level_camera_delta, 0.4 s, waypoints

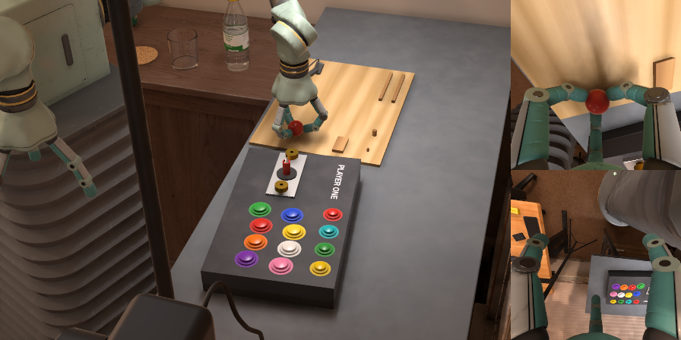R -364 748 944, 0 100 0, 67 0 74, 142, tips 0 -82 147, 71 41 147, -71 41 147. L 41 996 1409, -1 100 0, 99 1 -14, 29, tips 0 24 132, 18 -10 132, -20 -12 132. Base. Camera 1022, -3 61 79, 100 5 0

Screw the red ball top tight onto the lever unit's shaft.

R500500500 L490433423500444500486t500497499i496502498m504502498 B500500500
